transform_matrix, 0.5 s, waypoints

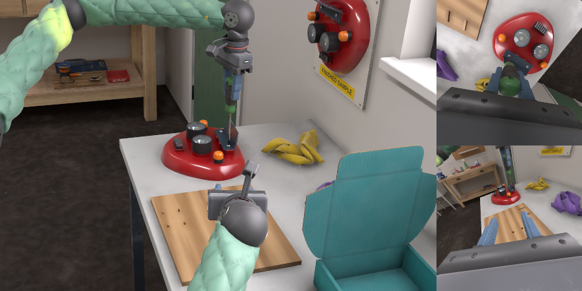R 669 210 963, -16 95 -27, 99 16 -1, 50. L 618 645 996, -3 -2 -100, -62 78 0, 31. Camera 741 -808 1608, -9 88 -47, 99 12 4
right matrix: -0.036 0.987 -0.159 0.669 0.263 0.163 0.951 0.210 0.964 -0.008 -0.265 0.963; gripper: 0.050
left matrix: -0.783 -0.622 -0.029 0.618 -0.621 0.783 -0.021 0.645 0.036 0.002 -0.999 0.996; gripper: 0.031

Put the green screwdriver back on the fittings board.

right matrix: -0.037 0.987 -0.159 0.669 0.264 0.163 0.951 0.209 0.964 -0.007 -0.266 0.963
left matrix: -0.299 -0.954 -0.003 0.611 -0.954 0.299 -0.035 0.667 0.034 -0.007 -0.999 1.015; gripper: 0.000
